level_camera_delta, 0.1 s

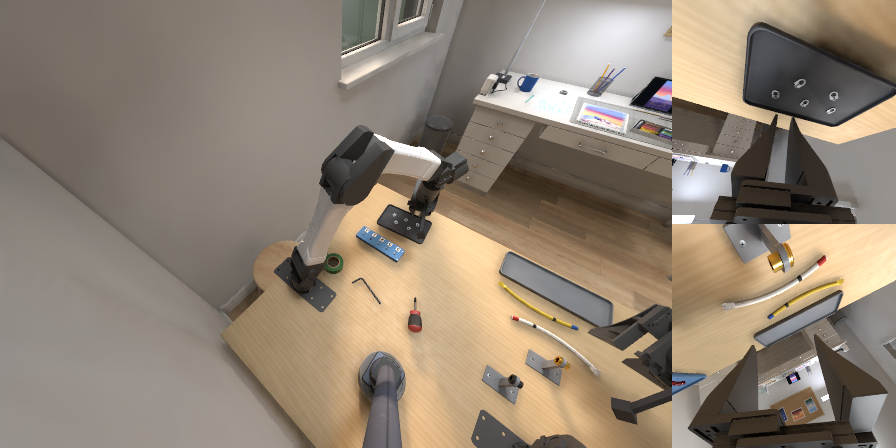R 556 516 90, 23 77 60, -70 -29 65, 75. L 273 590 504, 17 89 42, -92 -1 40, 17. Camera 639, 0 78 62, 100 0 0

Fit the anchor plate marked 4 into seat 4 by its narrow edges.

L504504498500490500500
